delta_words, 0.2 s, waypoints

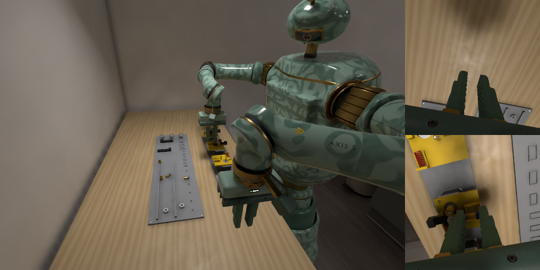R 45 404 736, 0 100 0, -99 0 -17, 19. L 92 349 274, 0 100 0, -99 0 -17, 16. Base. Camera 495, 1 47 88, 100 -1 0

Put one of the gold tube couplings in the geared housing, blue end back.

R down 4 tipaway 0 close 10 L right 0 cw 1 B500500500
